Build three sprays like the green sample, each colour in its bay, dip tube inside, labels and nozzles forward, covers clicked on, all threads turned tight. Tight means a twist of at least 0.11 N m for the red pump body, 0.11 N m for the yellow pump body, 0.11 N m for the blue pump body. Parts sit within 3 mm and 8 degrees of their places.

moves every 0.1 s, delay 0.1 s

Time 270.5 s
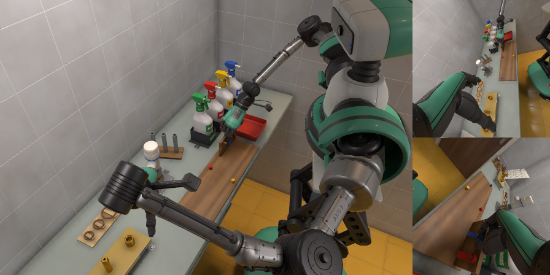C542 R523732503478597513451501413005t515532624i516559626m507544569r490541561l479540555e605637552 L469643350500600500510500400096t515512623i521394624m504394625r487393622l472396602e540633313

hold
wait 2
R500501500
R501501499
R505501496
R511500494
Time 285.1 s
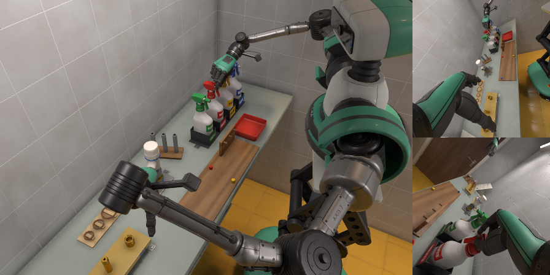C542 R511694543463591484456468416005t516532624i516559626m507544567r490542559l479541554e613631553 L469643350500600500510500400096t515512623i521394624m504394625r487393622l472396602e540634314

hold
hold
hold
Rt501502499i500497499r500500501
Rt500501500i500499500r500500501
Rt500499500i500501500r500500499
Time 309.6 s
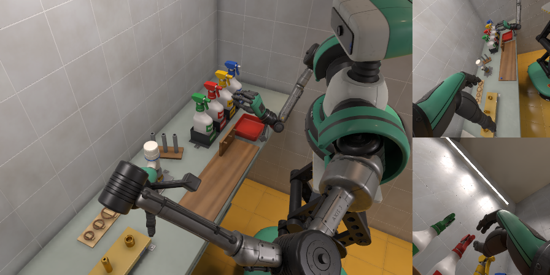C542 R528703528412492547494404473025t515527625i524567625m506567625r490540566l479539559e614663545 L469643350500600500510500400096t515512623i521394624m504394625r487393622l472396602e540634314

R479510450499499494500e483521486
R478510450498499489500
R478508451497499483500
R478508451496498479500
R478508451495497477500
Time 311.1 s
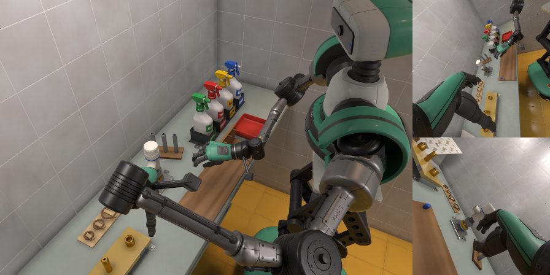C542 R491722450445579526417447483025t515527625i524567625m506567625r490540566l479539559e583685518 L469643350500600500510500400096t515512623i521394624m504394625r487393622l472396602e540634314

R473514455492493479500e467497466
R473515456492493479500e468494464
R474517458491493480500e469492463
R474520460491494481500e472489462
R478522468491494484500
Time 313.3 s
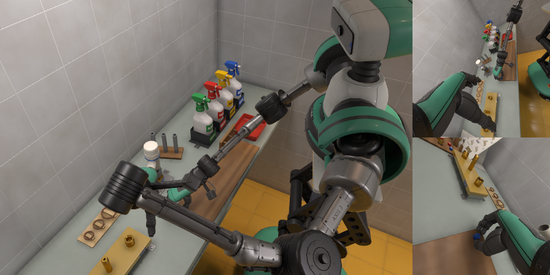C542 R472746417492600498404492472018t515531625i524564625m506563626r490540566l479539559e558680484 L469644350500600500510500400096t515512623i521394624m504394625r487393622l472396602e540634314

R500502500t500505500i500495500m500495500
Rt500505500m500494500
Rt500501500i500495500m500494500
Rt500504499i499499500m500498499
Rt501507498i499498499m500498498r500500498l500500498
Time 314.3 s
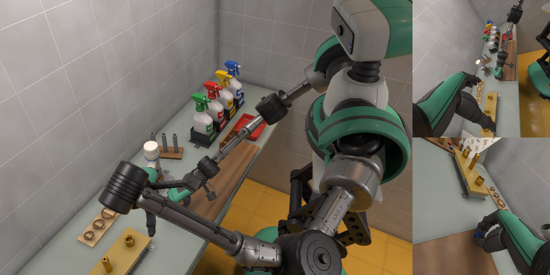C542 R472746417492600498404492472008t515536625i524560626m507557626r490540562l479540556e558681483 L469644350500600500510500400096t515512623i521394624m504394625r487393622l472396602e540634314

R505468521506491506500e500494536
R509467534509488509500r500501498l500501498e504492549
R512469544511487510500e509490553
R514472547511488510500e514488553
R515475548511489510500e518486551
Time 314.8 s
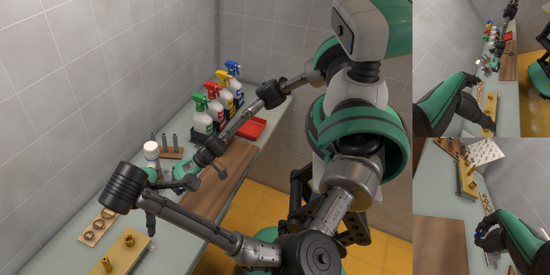C542 R475730433477597509413484454008t515535625i524560626m507557625r490541559l479541553e560678502 L469643350500600501510501400096t515512623i521394624m504394625r487393622l472396602e540634314

R517478548511490510500e522485549
R519480548511492510500e526484546
R521481549511493511500e530484543
R522482549511494511500e534483540
R523483549511495511500e537483537
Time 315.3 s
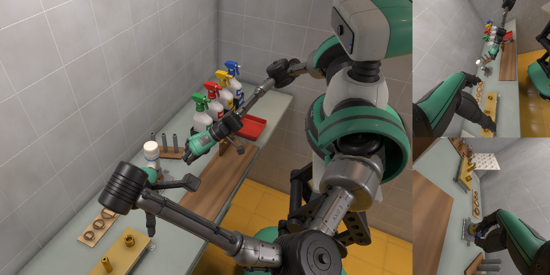C542 R484718459456587523425479437008t515535625i524560626m507557625r490541559l479541553e573670528 L469644350500600501510501400096t515512623i521394624m504394625r487393622l472396602e540634314

R524484549510497512500e541482533
R525486548509498512500
R525486548509499513500
R526487548508500514500
R528488548507501514500
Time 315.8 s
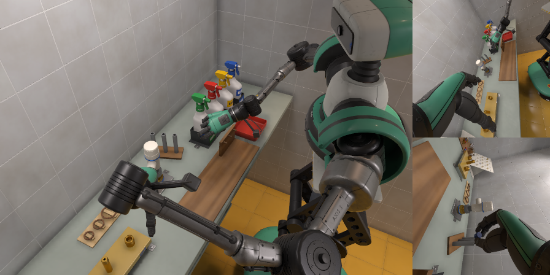C542 R497709484437570535433475430008t515535625i524560626m507557625r490541559l479541553e596660544 L469643350500600501510501400096t515512623i521394624m504394625r487393622l472396602e540634314

R529490548506501515500
R529491547506501516500
R529492547505502516500
R530492547503503517500m499498499
R531492547501503518500
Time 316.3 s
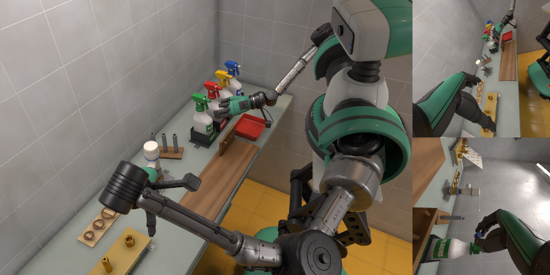C542 R510704507423549542439466428008t515535625i524560626m507557625r490541559l479541553e619644551 L469643350500600501510501400096t515512623i521394624m504394625r487393622l472396602e540634314

R531493547500502519500
R531494547499502520500
R532495547498502521500
R532496548497502522500
R532497548495501523500
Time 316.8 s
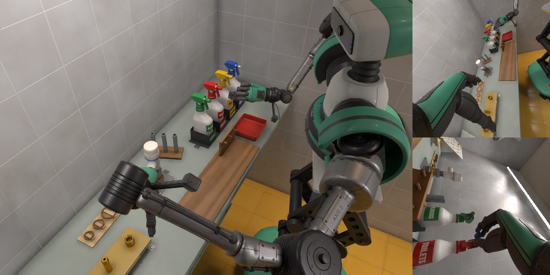C542 R526698531413520545452446431008t515535625i524560626m506557625r490541559l479541553e626633551 L469643350500600501510501400096t515512623i521394624m504394625r487393622l472396602e540634314

R532497548494500522500
R531497548496500515500
R530497548498500508500
R528497550
R524498552
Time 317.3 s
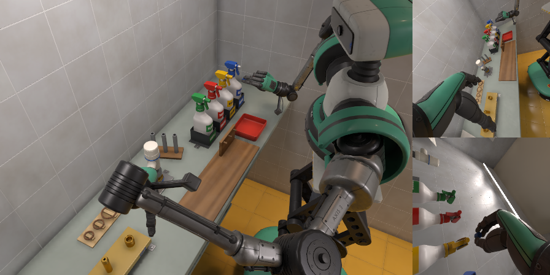C542 R544695559410496543472430435008t515535625i524560626m506557625r490541559l479541553e626636551 L469643350500600500510500400096t515512623i521394624m504394625r487393622l472396602e540634314

R514499553
R502501551
R490502540
R483503527
R487502513
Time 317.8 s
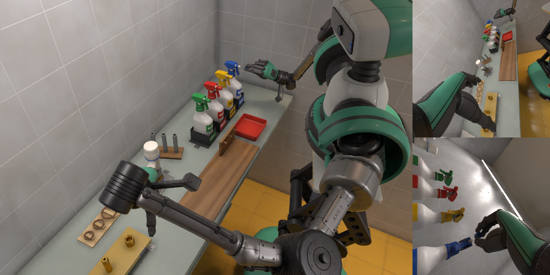C542 R547695582410496543472430435008t515535625i524560626m506557625r490541559l479541553e625640551 L469643350500600500510500400096t515512623i521394624m504394625r487393622l472396602e540634314

hold
hold
hold
hold
hold
R499500500
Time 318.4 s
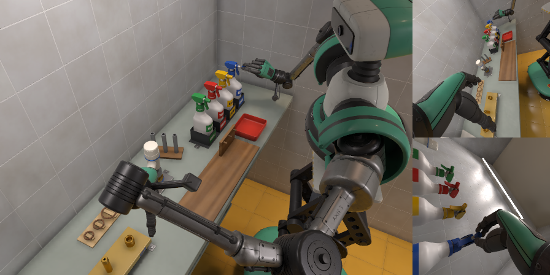C542 R545696584410496544472430435008t515535625i524560626m506557625r490541559l479541553e624642550 L469643350500600500510500400096t515512623i521394624m504394625r487393622l472396602e540634314

R498499500500501499500
R495499501
R494499503500500500500
R493500504
R493500504
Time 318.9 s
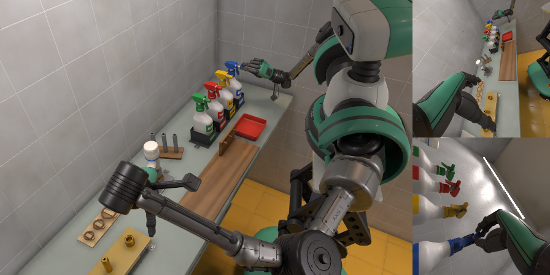C542 R543696585410496544471430435008t515535625i524560626m506557625r490541559l479541553e624642550 L469643350500600500510500400096t515512623i521394624m504394625r487393622l472396602e540634314

R495500503
hold
hold
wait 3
R501500499
hold
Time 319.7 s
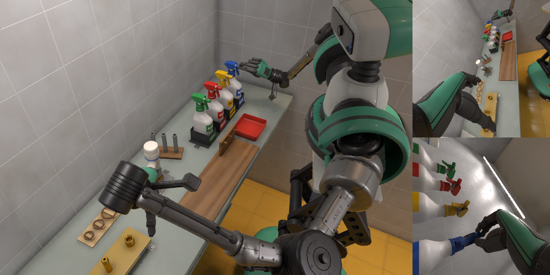C542 R541696586410496544471430435008t515535625i524560626m506557625r490541559l479541553e623644550 L469643350500600500510500400096t515512623i521394624m504394625r487393622l472396602e540634314

hold
R500499500
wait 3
R499499500
R497499501
R496499502
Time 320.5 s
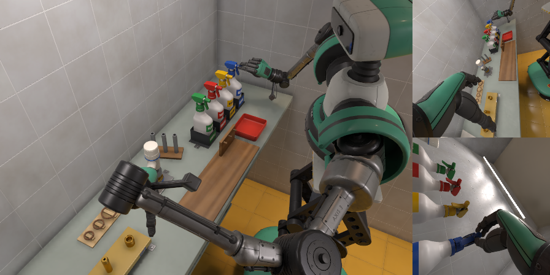C542 R541695586410496544471430435008t515535625i524560626m506557625r490541559l479541553e623644550 L469643350500600500510500400096t515512623i521394624m504394625r487393622l472396602e540634314

R497500501
R499501500
hold
hold
hold
Rt500504499i500497499m500499500
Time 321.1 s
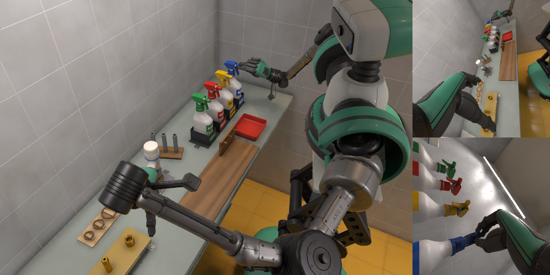C542 R540696586410496544471430435008t515535625i524560626m506557625r490541559l479541553e623644550 L469643350500600500510500400096t515512623i521394624m504394625r487393622l472396602e540634314

Rt500499500i500499500m500499500
Ri500501500m500501500
Rt500499500i500502500m500502500
Rt500498500i500503500m500503500
Rt500497500i500503500m500503500
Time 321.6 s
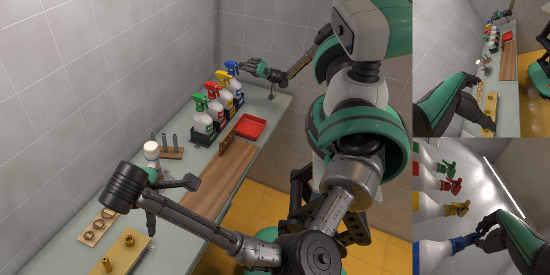C542 R540696586410496544471430435012t514534625i524562626m506559626r490541559l479541553e623644550 L469643350500600500510500400096t515512623i521394624m504394625r487393622l472396602e540634314

Rt501492500i499507500m500508500r500500502l500500502
Rt501494499i500504499r500498503
Rr500498503
Rr500499503l500500502
hold
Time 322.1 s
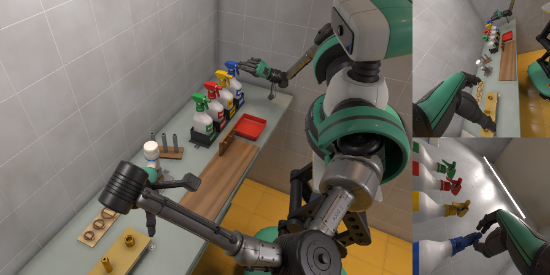C542 R540696586410496544471430435025t515527624i524567625m506567626r490539562l478541555e623644550 L469643350500600500510500400096t515512623i521394624m504394625r487393622l472396602e540634314

Rr500500502
R506500497r500500502l500500502
R518501492
R520501491r500501502l501498502
R511500495
Rl500499501e496497501
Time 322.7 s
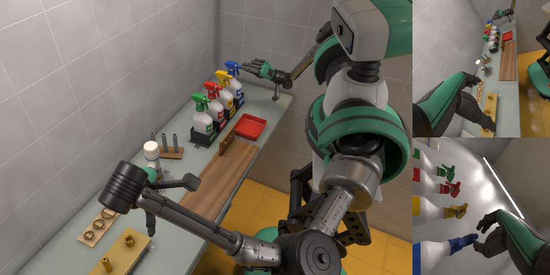C542 R545696584410497544470430435026t515526624i524567625m506567626r490539565l478541558e624642550 L469644350500600500510500400096t515512623i521394624m504394625r487393622l472396602e540634314

R500500500
hold
Re496498501
hold
hold
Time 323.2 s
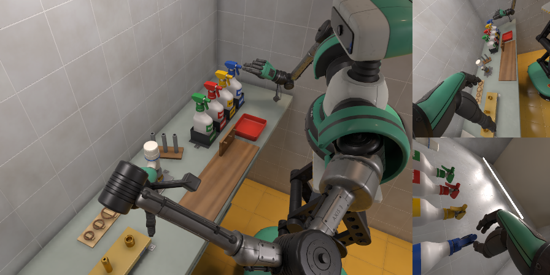C542 R546696583410497544471430435026t515526624i524567625m506567626r490540566l478539560e623641551 L469644350500600500510500400096t515512623i521394624m504394625r487393622l472396602e540634314

Re497498501
hold
Re494499502
hold
Re495497501
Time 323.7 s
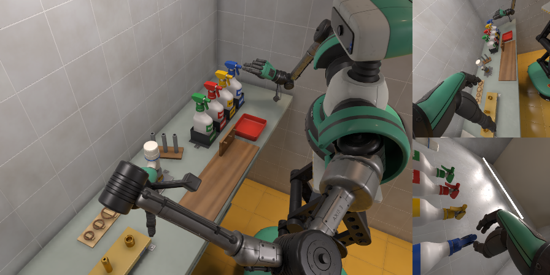C542 R546696583410497544471430435026t515526624i524567625m506567626r490540566l478539560e621640551 L469643350500600500510500400096t515512623i521394624m504394625r487393622l472396602e540634314

hold
Re494497501
R502500499497500500500t500495500i500506500m500505499
R504498497493500500500t500494500
R507497496486501498500
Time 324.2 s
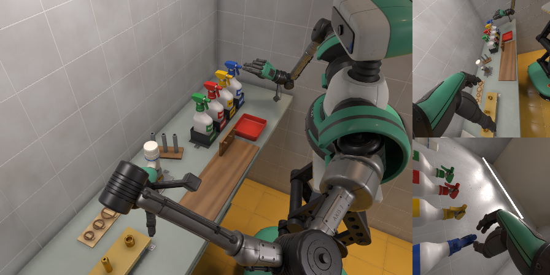C542 R546696583410496544471430435026t515526624i524567625m506567626r490540566l478539560e619639552 L469643350500600500510500400096t515512623i521394624m504394625r487393622l472396602e540633314

R507494494479502497500m500502500
R506491492474503496500e543488490
R505489490472504495500e550488487
R504488489472505494500e551489482
R504487489474506492500e547486478 Le500500500
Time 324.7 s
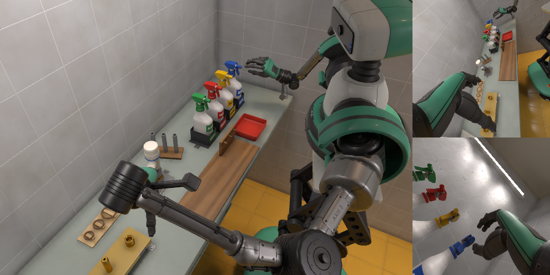C542 R549693580413519545464412469037t515521624i524573625m506573625r490540566l478539560e636633548 L469644350500600500510500400096t515512623i521394624m504394625r487393622l472396602e540634314

R502485489475507490500e543482476
R500484487477507486500e540482473
R495481485481505482500e533478474
R490481484486502478500e524479478
R485483484492497475500e513481486
